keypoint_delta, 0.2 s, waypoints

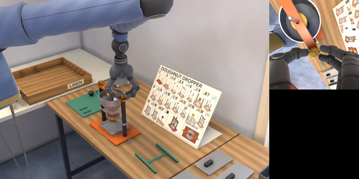R -85 794 1385, -1 100 0, 99 1 11, 28, tips 0 -26 159, 15 25 160, -15 25 160. Base. Camera 1036, -2 48 88, 100 3 0

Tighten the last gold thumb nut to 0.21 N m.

R500501500511499503489499499t500506500i500494500m500495500 B500500500
